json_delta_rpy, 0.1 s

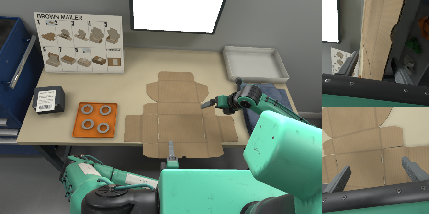R 558 -129 926, 31 33 -89, 7 -94 -33, 110. L 405 69 806, 98 0 -20, -20 0 -98, 70. Base. Camera 36 192 1733, 54 -8 -84, -2 -100 8

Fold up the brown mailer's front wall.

{"right": {"position": {"x": 5.8, "y": -8.5, "z": 0.9}, "rotation": {"roll": 1.8, "pitch": 0.2, "yaw": 0.5}}, "left": {"grip": 0.27}}
